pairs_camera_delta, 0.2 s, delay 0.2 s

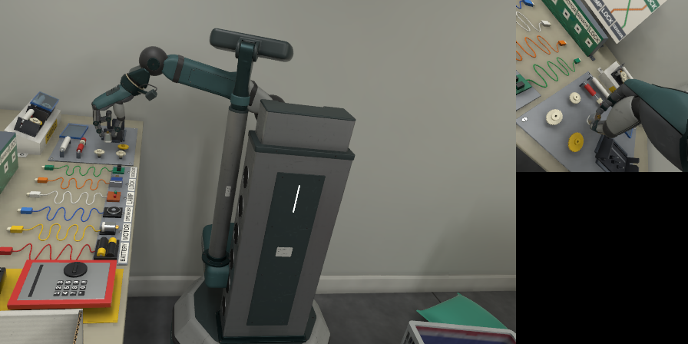R -416 -110 1173, -18 86 48, -94 -1 -33, 7, tips 15 31 124, 17 61 126, 7 44 64. Base. Camera 1290, 16 -90 -41

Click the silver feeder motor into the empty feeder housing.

position x=+7 y=-39 z=+40 rotation rx=-1.1 ry=+5.2 rz=+2.4 grip=-7 thumb thumb_x=+1 thumb_y=+11 thumb_z=-3 index index_x=+1 index_y=-10 index_z=-3 middle middle_x=+0 middle_y=+0 middle_z=+0 | base forward=+0 left=+0 turn_left=+0.0
